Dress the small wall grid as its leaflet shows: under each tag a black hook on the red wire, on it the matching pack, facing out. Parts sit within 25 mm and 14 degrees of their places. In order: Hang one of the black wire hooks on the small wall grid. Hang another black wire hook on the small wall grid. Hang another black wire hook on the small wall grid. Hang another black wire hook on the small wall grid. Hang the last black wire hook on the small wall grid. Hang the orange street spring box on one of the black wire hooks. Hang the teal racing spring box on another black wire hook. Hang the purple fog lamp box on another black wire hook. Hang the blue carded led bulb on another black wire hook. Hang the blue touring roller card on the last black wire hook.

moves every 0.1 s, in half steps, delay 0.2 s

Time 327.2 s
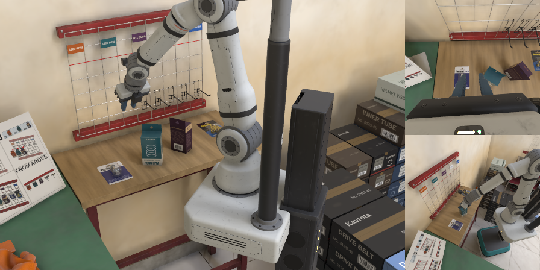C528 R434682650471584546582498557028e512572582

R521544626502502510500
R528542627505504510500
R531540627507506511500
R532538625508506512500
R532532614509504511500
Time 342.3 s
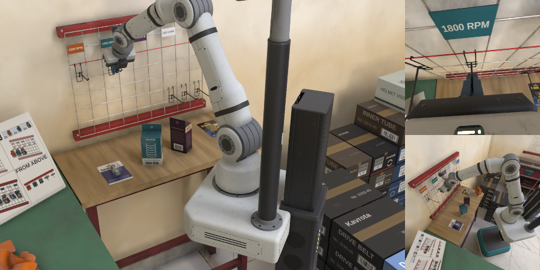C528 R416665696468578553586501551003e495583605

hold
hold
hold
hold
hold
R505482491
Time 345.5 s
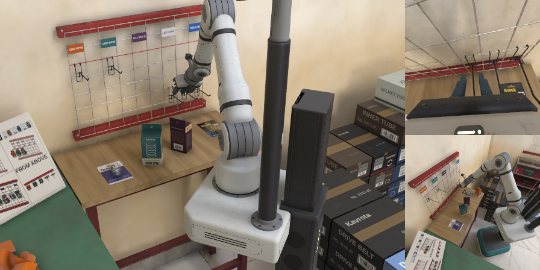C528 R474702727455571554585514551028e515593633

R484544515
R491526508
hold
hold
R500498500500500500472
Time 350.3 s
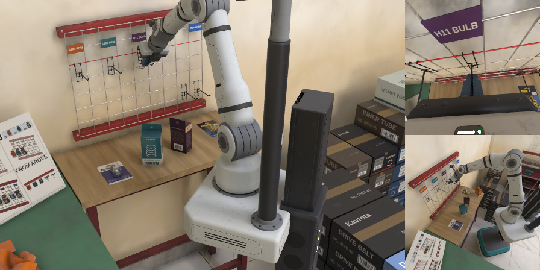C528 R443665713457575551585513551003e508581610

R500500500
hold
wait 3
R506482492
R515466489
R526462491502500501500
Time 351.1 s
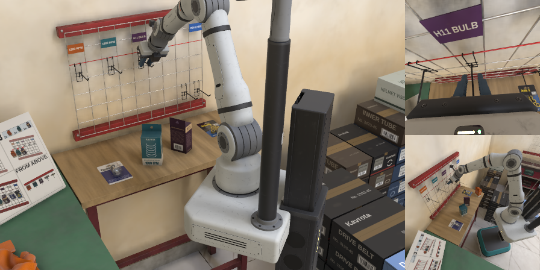C528 R443665713458575551585513551024e508581610

R537474500502500501504
R553498519503500500500
R565522535504498498500
R574552542504498498500
R574576542505500497500
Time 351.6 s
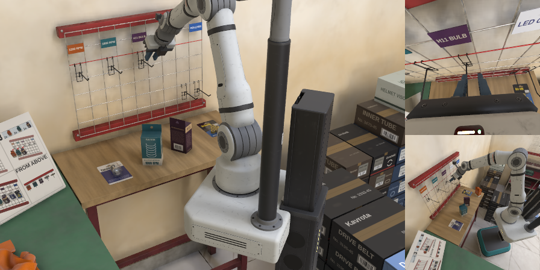C528 R451658713457574552585513551025e513578606

R574594542505500494500
R574600542506500492500
R577602542505502491500
R574598540504502493500
R564584533504500493500
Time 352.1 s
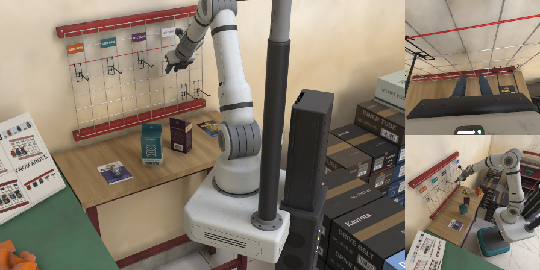C528 R470679725460574555585507552028e516584619

R553568527504500493500
R537544518
R522526511
R512514508501502498500
R506508505
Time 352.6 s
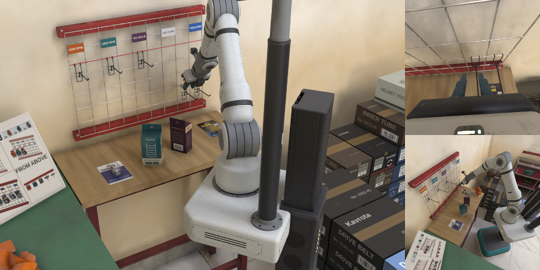C528 R486699733465574557585501552028e519593633

R502504501
hold
hold
hold
R494520508
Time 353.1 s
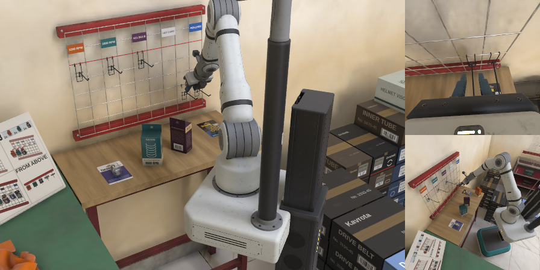C528 R488702734466574557586500551028e519594635

R490540515
R486552520
R489546519
R494528510
hold
hold
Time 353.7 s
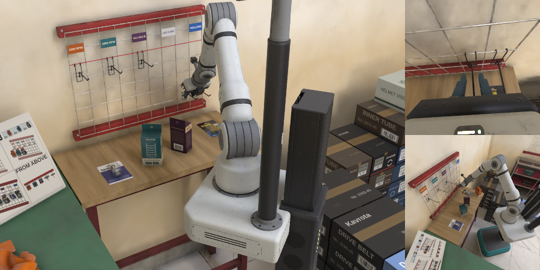C528 R485711738466575557586500551028e517600641

R500498500500500500472
hold
hold
hold
hold
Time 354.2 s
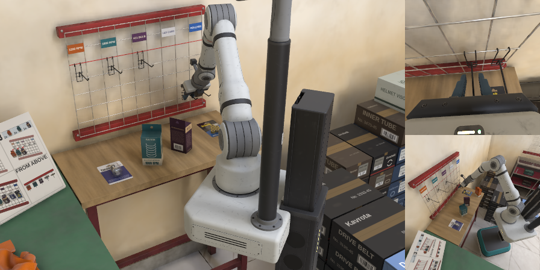C528 R485712738466575557586500551028e517601642

hold
hold
hold
hold
hold
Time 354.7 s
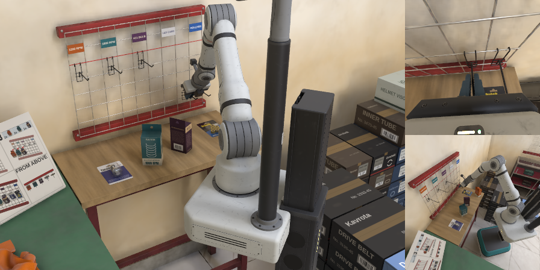C528 R485712738466575557586500551004e517601642

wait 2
R500482500
R503464497
R509450484
R512446471
R502434467
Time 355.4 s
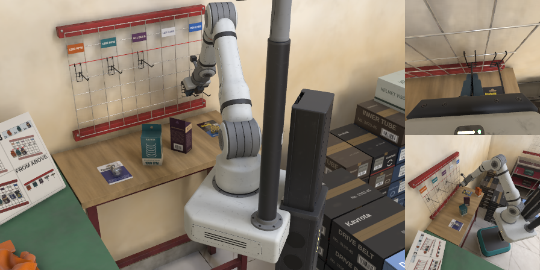C528 R485707738466575557586500551003e517599640

R487422473500498500500
R474410478
R466402481497498500500
R462394480
R463392482496500499500
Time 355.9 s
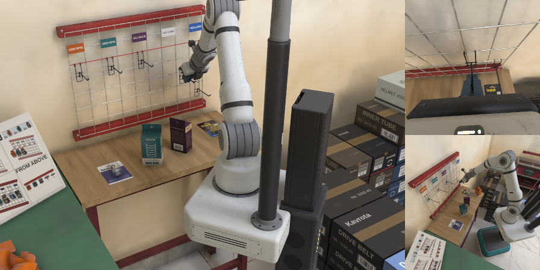C528 R483687731465574557585500552003e519588627

R469406484
R476426488495502496500
R482452493
R490472497
R496490499498500499500
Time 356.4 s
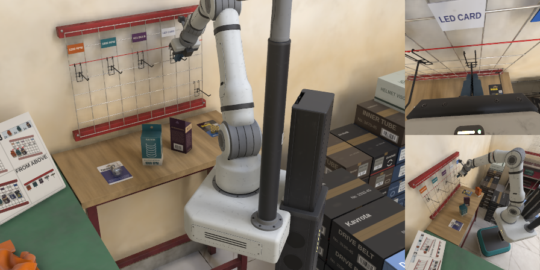C528 R474663726466577555586500552003e518581613

R500496500
hold
hold
hold
R495498506
R491498513498500499500
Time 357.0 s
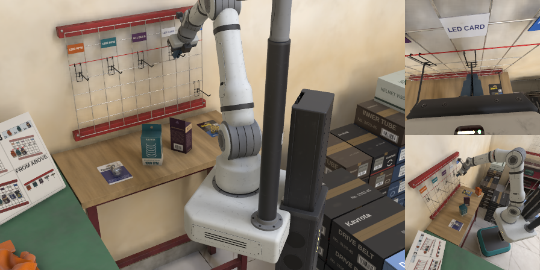C528 R473661726467577554586500552003e517580612

R489500517
R490502515498500499500
R495506509
R497514503
R500516500
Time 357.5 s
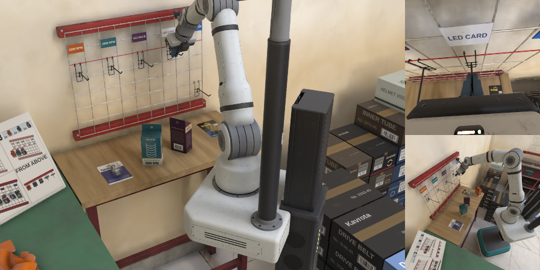C528 R471661729468578553586500552003e516582615

R500514500
R500510500
R502508501
hold
hold
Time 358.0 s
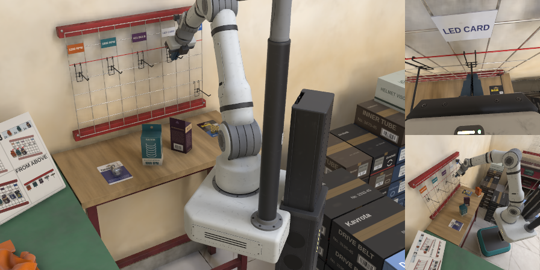C528 R471664729468578553586500552003e515583617

hold
R498498499498500499521
hold
R500500500
hold
hold
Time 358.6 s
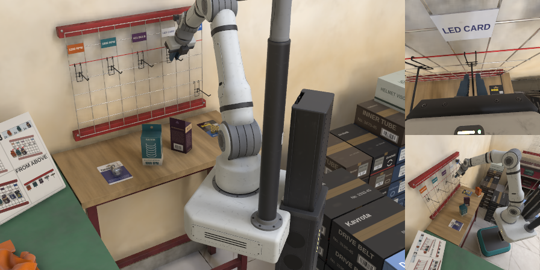C528 R471665729468579553586500552019e515583617

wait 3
R504484493
R509468487
R519462487502500501500
R528472495502500501504
R544494514503500503500
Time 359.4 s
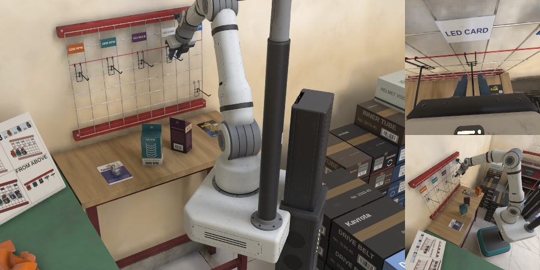C528 R472661728468579553586500552024e516581615

R555516528505500504500
R564540536505500504500
R563560538505498504500
R555584531
R548604527503500503500
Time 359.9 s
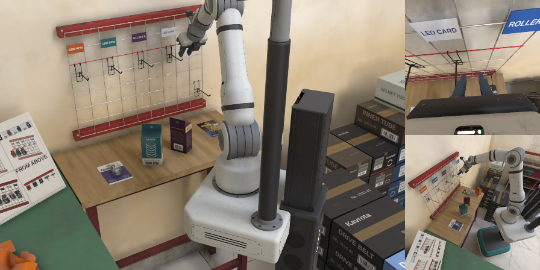C528 R484662732466576555586500552028e521582616

R541612522
R540610521503502500500
R535592517
R525572514
R518548510
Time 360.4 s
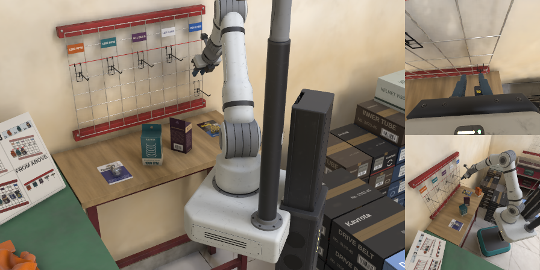C528 R497689740465574557585501552028e524591631

R510530506
R506516502
R503508500
R502504501
hold
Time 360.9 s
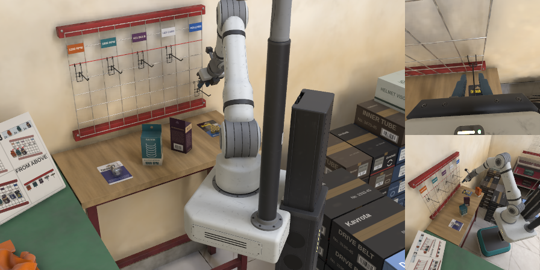C528 R501701742465574557586500552028e526597639

hold
hold
R495518506
R490540515
R487552521
